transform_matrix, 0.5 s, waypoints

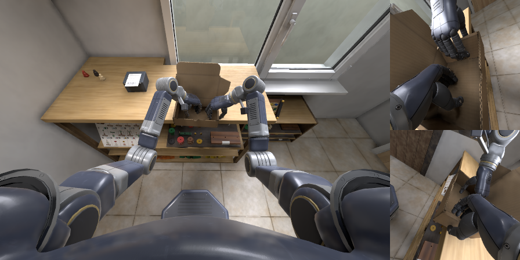R 520 -104 835, 1 6 -100, 13 99 7, 33, tips 15 22 124, 21 70 125, 4 70 125, -12 67 122, -27 67 109. L 559 14 819, -2 5 -100, -47 88 5, 42, tips 15 -19 124, 22 -76 125, 4 -75 125, -13 -76 122, -27 -77 109. Base. Head 0 58. Camera 99 1 1377, 53 0 -85, 0 -100 0
right matrix: -0.991 0.134 0.012 0.520 0.135 0.989 0.064 -0.104 -0.003 0.065 -0.998 0.835; gripper: 0.033; thumb: 0.015 0.022 0.124; index: 0.021 0.070 0.125; middle: 0.004 0.070 0.125; ring: -0.012 0.067 0.122; little: -0.027 0.067 0.109
left matrix: -0.883 -0.468 -0.017 0.559 -0.469 0.882 0.045 0.014 -0.006 0.048 -0.999 0.819; gripper: 0.042; thumb: 0.015 -0.019 0.124; index: 0.022 -0.076 0.125; middle: 0.004 -0.075 0.125; ring: -0.013 -0.076 0.122; little: -0.027 -0.077 0.109
base: 0.000 0.000 0.000
head: 0.001 1.012

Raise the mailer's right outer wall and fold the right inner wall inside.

right matrix: -1.000 0.026 -0.004 0.523 0.026 1.000 0.003 -0.107 0.004 0.003 -1.000 0.818; gripper: 0.037; thumb: 0.015 0.021 0.124; index: 0.021 0.073 0.125; middle: 0.004 0.073 0.125; ring: -0.012 0.073 0.121; little: -0.027 0.076 0.109
left matrix: -0.883 -0.468 -0.038 0.556 -0.469 0.880 0.074 0.016 -0.001 0.083 -0.997 0.804; gripper: 0.048; index: 0.021 -0.088 0.126; middle: 0.004 -0.075 0.126; ring: -0.013 -0.075 0.122; little: -0.028 -0.078 0.109
head: -0.002 1.010
